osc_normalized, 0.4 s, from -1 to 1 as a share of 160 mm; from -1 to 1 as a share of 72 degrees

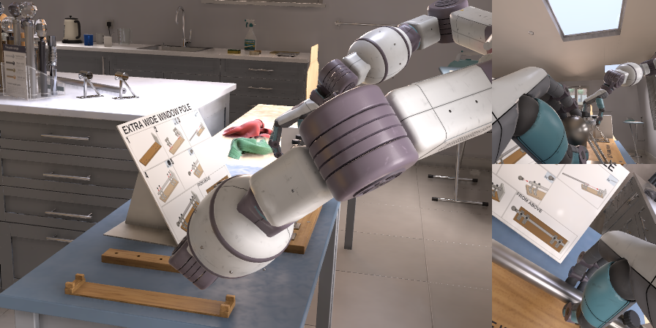R 683 -208 112, 0 0 -100, 98 21 0, 22, tips 21 37 153, 33 79 155, 9 79 154. L 592 234 105, -14 -92 -38, -47 40 -79, 43, tips 22 -26 153, 34 -89 155, 9 -90 154. Base. Camera 93 1379 533, 40 -88 -26, -91 -42 3

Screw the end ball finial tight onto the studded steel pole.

[0.000, 0.000, 0.000, 0.000, 0.000, 0.000, 0.88, 0.000, 0.000, 0.000, 0.000, 0.000, 0.000, 0.000, 0.000, 0.000, -0.009, -0.005, 0.006, 0.120, -0.603, 0.001, 0.56, 0.000, 0.000, 0.000, 0.000, 0.000, 0.000, 0.000, 0.000, 0.000, 0.000, 0.000, 0.000]
